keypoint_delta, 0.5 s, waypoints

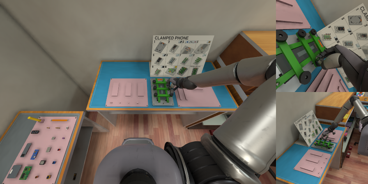R 227 546 367, 0 100 0, -25 0 97, 0, tips 25 41 98, 20 50 104, 6 54 104, -9 36 47. Base. Head 0 59. Camera 602, 0 86 51, 100 0 0

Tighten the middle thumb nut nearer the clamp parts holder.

R506500500500500500501501500t491496503i499499499m499495499r500499503 B500500500
